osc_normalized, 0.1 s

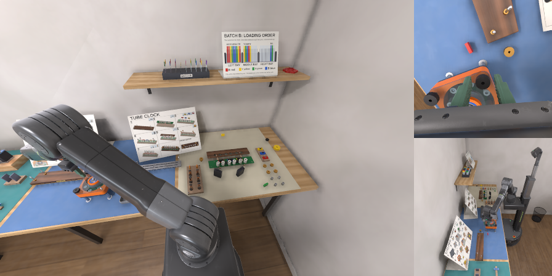R 433 552 110, 0 0 -100, 96 -28 0, 39. Base. Head -9 41. Camera -86 -9 723, 74 -11 -66, -15 -99 0

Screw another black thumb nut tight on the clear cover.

[0.000, 0.000, 0.000, 0.000, 0.001, 0.188, 0.30, 0.000, 0.000, 0.000, 0.000, 0.000]
